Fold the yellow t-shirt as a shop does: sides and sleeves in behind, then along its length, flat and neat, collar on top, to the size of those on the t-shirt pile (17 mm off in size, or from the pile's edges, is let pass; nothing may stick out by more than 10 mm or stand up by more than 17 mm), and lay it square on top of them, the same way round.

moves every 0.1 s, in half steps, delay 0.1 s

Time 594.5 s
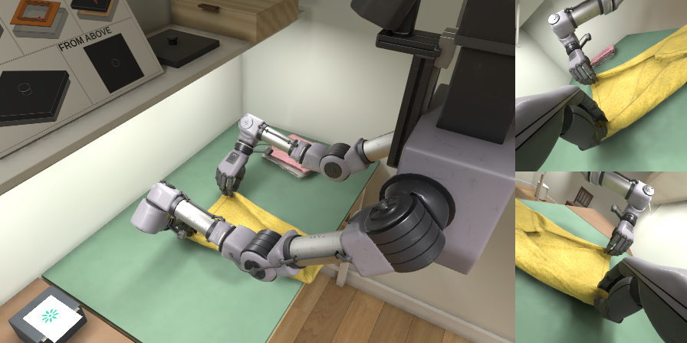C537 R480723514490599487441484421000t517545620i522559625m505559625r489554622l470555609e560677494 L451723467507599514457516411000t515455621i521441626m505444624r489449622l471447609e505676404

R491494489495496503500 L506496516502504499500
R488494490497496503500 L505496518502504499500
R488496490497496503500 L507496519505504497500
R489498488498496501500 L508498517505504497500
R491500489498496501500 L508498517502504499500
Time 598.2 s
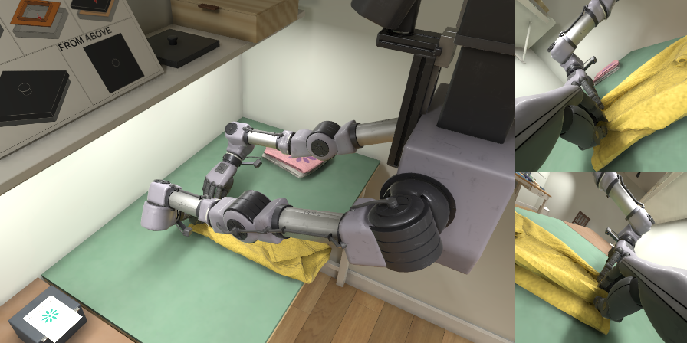C537 R469726502481593470451464420000t517545621i522560625m505560625r489554622l470554609e549661497 L458726484518593530451535420000t515455621i521442626m505445625r489450622l471449609e496655414

Rt502519491i499482493m500491496r500499500l500499500
hold
hold
R501502498t501516492i499484494m500492496 L500502500t503483492i499517493m500506497r500499500l500498500
R502506501t500504498i499492497m500496498r500504500l499504500 L501504498t502495498i499508496m500501499r499494500l499495500e496490501
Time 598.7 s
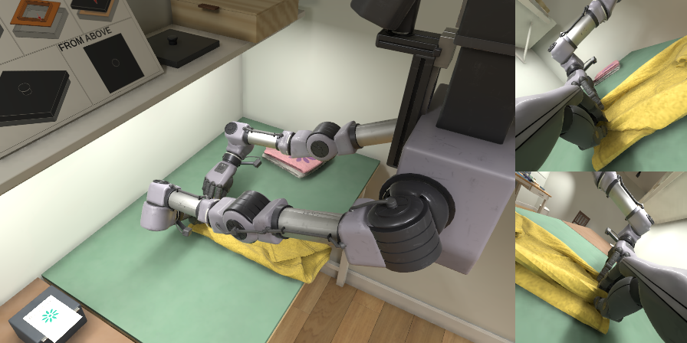C537 R469726502481593470451464420000t517545621i522559626m505559626r489552622l471554609e549661497 L458726484519593530451536420000t515455621i521442626m505445625r489450622l471449609e496656414

Rt498491502i500500499m500501499r499507500l498508500e492482506 L501504498t500509502i500499498m500496500r499490500l498491500e495488503
Rt498490503m500500499r499505500l499505500e492482506 Lt500511503i500499499m500497500r500495500e498494501
R499498502t498487503i500503500m500503500r499506500l499506500 L498498499t500513504i500499500m500496501r500495500l499494500e505510497
R503496503t499488502i501507501m500506501r499507500l499506500 L497496497t500510502i500495501m500495501r499494500l499494500e511528491
R503496503i501507501m500507501r499508500l498507500 L497498495t500509500i501493500m500492500r499491500l499493500
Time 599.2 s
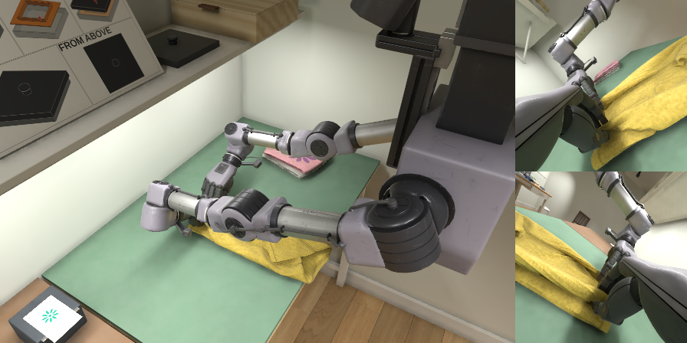C537 R469727502481593470451464420009t515535624i522559625m505559625r488559622l469560609e549661498 L458727483519593530451536420009t515464624i522441625m505441625r488442622l469440609e496655414

Rt500496500i500502500m500502500r500503500l499502500 Lt500503500i500496500m500497500r500496500l499496500
R499498502t500498500i500501500m500501500r500501500l500501500 Lt500500499i500499500l500499500
Rt501497500i500501500m500502500r500502500l500502500 L499498502t500502500i500498500m500499500r500498500l500498500
Rt500498500 Lm500497500e498492501
Rt500499500 Lm500497500
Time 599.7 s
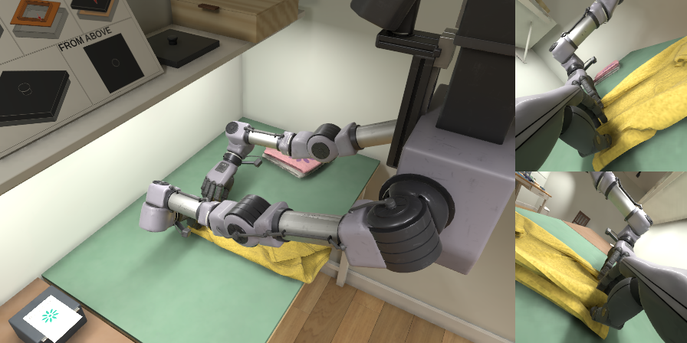C537 R469726503481593470451464420024t515527624i522566626m505566626r488566622l468567609e550662497 L458726483519593530452536420021t515471624i522435625m505435625r488435622l468434609e496657413

Ll500499500
Rt500501500
R500496500t500499500i500501500m500501500r500501500l500501500 L498498499t500502500i500499500m500499500r500499500l500498500
R500494500t500501500i500500499m500499500r500499500l500499500 L498494499t500501500m500501500r500499500l500499500e507518496
R502490501t500498500i500503500m500502500r500502500l500502500 L499488498t500503500i500497500m500498500r500498500l499497500e515536490
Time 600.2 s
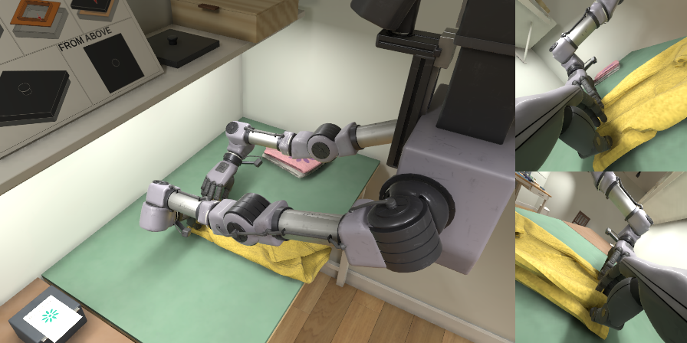C537 R469726503481593470451464420025t515527624i522566626m505567626r487567622l468568609e550663497 L457726483519593530451536420025t515473624i522433625m505433626r487433622l468432609e496657413

R504484501t500501500i500501500m500500499r500500499l500500501 L501486496t500501500i500499500m500500499r500499500l500499500e518540489
R508476507t500496500i500504500m500504500r500504500l499504500 L498476491t500503500i500497500m500496500r500497500l499497500e522544483
R514468510500502500500t500499500i500499500m500501500r500500499l500500499 L497470482499498502500t501500500i500500501m500499500r500499500l500501500e525552480
R523464513502504499500t500496500i500503500m500503500r500503500l499503499 L500464473497496503500t500503500i500497500m500496500r500497500l499497500
R530462513505506497500t500499500i500501500m500500499r500500501l500501500 L501462467495494503500t500501500i500500499m500499500r500501500l500500499
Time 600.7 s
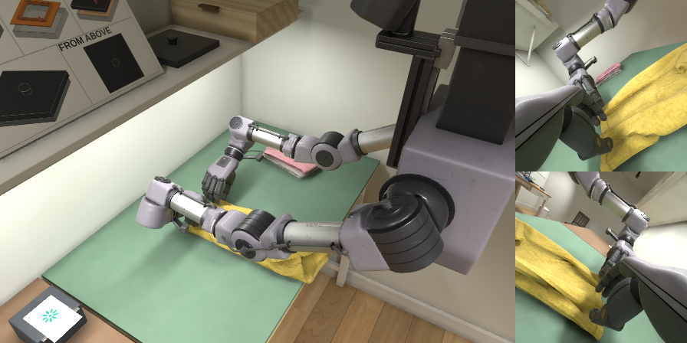C537 R471720504481594470451465421030t515525624i522569625m505569625r487570622l467570609e554669496 L457720481518594530452535420030t515476624i522430626m505431625r487430622l467430609e501668410

R531464514506506495500t500496500i500504500m500503500r500504500l499504501 L501464467495494503500t500504500i500497499m500497500r500497500l499496500
R530466513506506495500t500499500i500501500m500501500r500501500l500500501 L501466469495494503500t500501500i500499500m500500501r500499500l500499500
R526472512504506495500t500497500i500503500m500504501r500503500l499503500 L502472471493494502500t500504500i500496501m500497500r500496500l499496500
R522482509503504497500t500497500m500503500r500503500 L503480476493494502500
R515488506502504499500i500502500 L501488484t500502500i500498500
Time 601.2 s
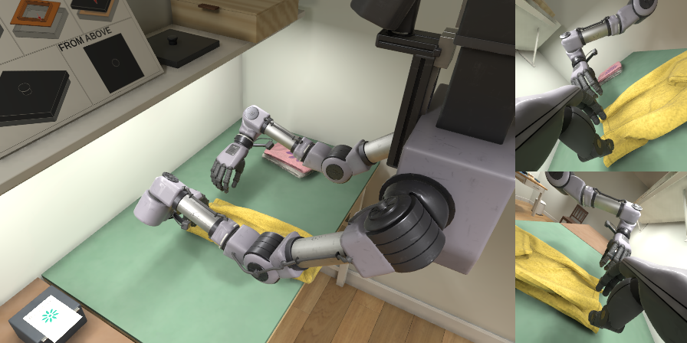C537 R479711508483595476445470422035t515522624i523572625m505572625r487572622l467572610e562679494 L457711472513596526456530415035t515478624i523428625m505428626r487428622l466427609e507678404

R509492505502502499500 L501492490498498499500
R505496504 L500496494
hold
R500500500
hold
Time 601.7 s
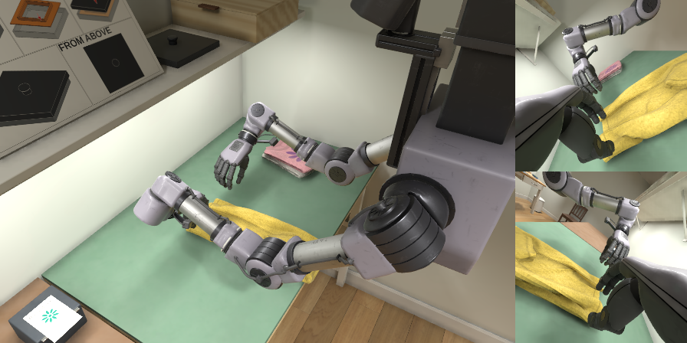C537 R481709509483596478443472422040t515519624i523574625m505574625r487575622l466575609e564681494 L457709469513596525457528414040t515480624i523426625m505426625r487426622l466425609e508680402

hold
R501500496i500501500
R505500491
R513502485498498501500m500501500l500501500
R519502477495496503500
R525502466495494503500t500499500i500501500r500501500l500501500
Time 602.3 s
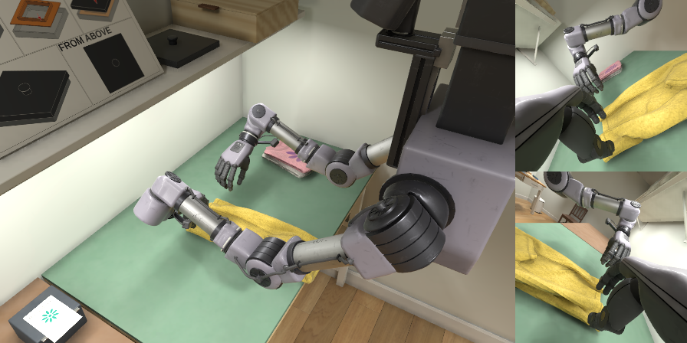C537 R483709507483596477444471422040t515519624i523574625m505574625r487575622l466575609e565682493 L457709469513596525457528414040t515480624i523426625m505426625r487426622l466425609e508680402

R532502455494490505500
R536502448493490504500t500498500i500502500m500501500r500502500l500501500 L500500500499500502500
R539504445491490503500t500499500i500501500m500501500r500501500
R539506447491490503500t500498500i500501500m500502500r500502500l500502500
R536506450493490504500t501500500m500501500r500500501l500501500
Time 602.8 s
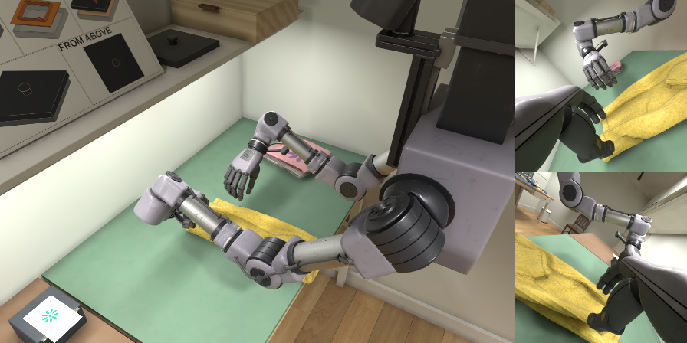C537 R492710494482593469452464420043t515518624i523576625m505576625r487576622l466576609e575692484 L457709470512596525457527414040t515480624i523426625m505426625r487426622l466425609e509680402

R533506453493490504500t500499500i500501500m500501500r500501500l500501500
R529506459493492504500
R526508462493492502500t500498500i500501500m500501500r500501500l500501500
R523508465493492502500t500499500m500500501
R519510470495494503500t500499500i500501500m500501500r500501500l500501500
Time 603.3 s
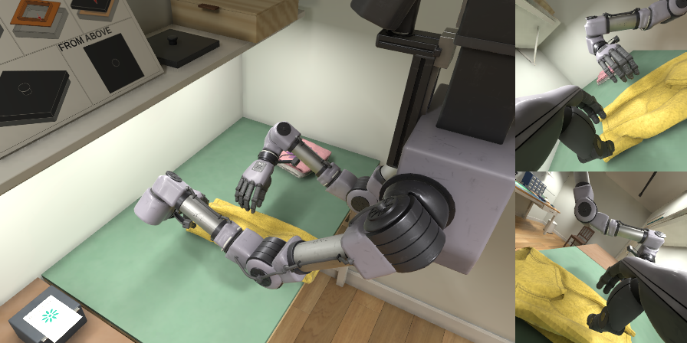C537 R500711483481591463459458419046t515517624i523577625m505577625r487577622l466578609e580696478 L457709470512596525457527414040t515480624i523426625m505426625r487426622l466425609e509680402

R516510475496496501500
R512510481
R507510483498498501500
R503512488
R502514494
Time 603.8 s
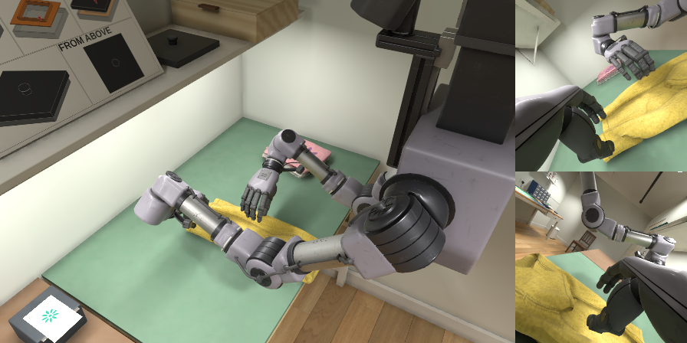C537 R504714476481589459463455419047t515516624i523578625m505578625r486578622l465578609e583698473 L457709470512596525457527414040t515480624i523426625m505426625r487426622l466425609e509680402

R499518496
R499524498
R499526498
R501528498
R501524498
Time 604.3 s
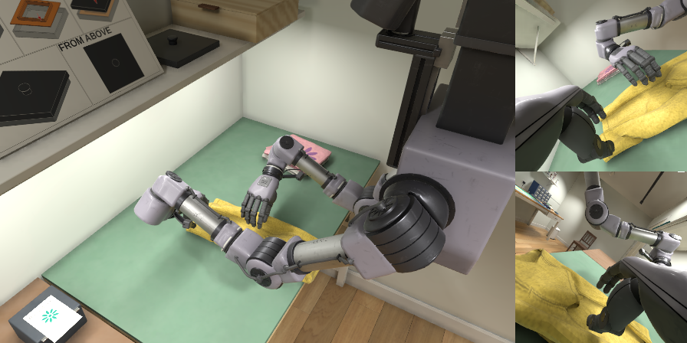C537 R504719475481589459463455419047t515516624i523578625m505578625r486578622l465578609e584699471 L457709470512596525457527414040t515480624i523426625m505426625r487426622l466425609e509680402

R500520500
R500514500
R500510500
R498506499
hold
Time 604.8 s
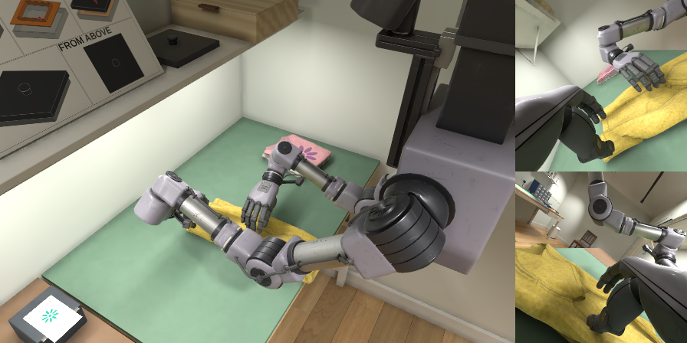C537 R504724474481589459463455419047t515516624i523578625m505578625r486578622l465578609e585699471 L457709470512596525457527414040t515480624i523426625m505426625r487426622l466425609e509680402

R497500497
R497498495
R496500493
R496500493
R494500492
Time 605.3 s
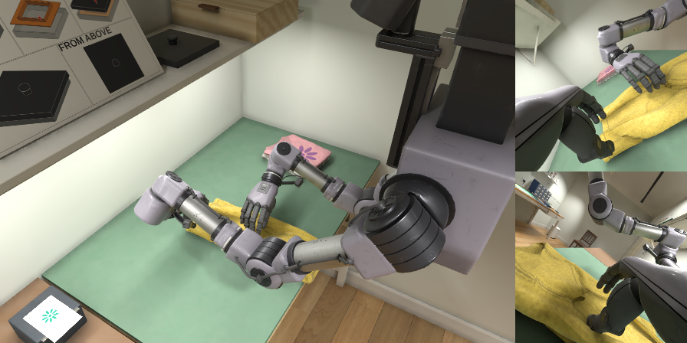C537 R503724473481589459463455419047t515516624i523578625m505578625r486578622l465578609e584699470 L457709470512596525457527414040t515480624i523426625m505426625r487426622l466425609e509680402

R494500492
R494500492
R496500493
R495500494
R495500494
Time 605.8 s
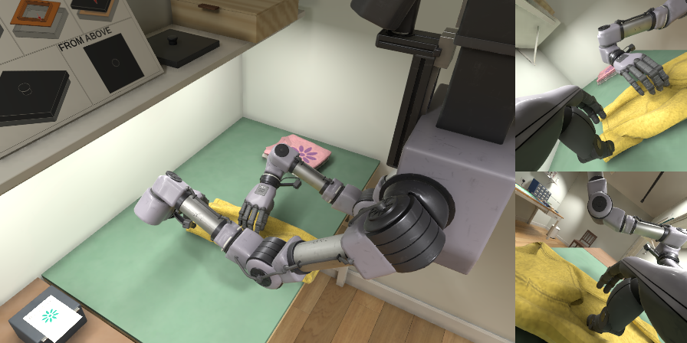C537 R502724471481589459463455419047t515516624i523578625m505578625r486578622l465578609e583699468 L457709470512596525457527414040t515480624i523426625m505426625r487426622l466425609e509680402

R495498494
hold
hold
R500500500
R500498500
R500496500
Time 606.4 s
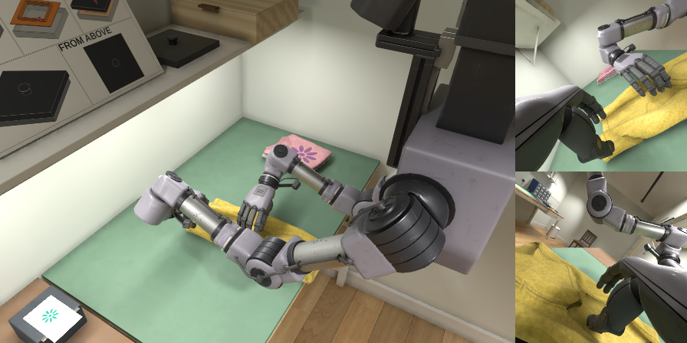C537 R501724470481589459463455419047t515516624i523578625m505578625r486578622l465578609e582698467 L457709470512596525457527414040t515480624i523426625m505426625r487426622l466425609e509680402

R500490500
R500484500501500498500
R500480500502500499500
R501480502504500499500
R503484503505500497500
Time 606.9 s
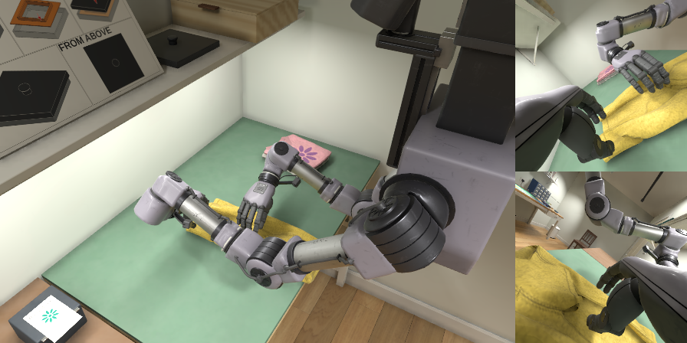C537 R501721470481590460463456418047t515516624i523578625m505578625r486578622l465578609e581698466 L457709470512596525457527414040t515480624i523426625m505426625r487426622l466425609e509680402

R503488505506500495500m500499500r500499500
R507492512507504496500
R510494522509508497500t500502500i500498500m500498500r500498500l500499500
R518496532510510495500t500504500m500499500l500498500
R523498542512514493500t501509499i500496500m500498500r500497500l501497500
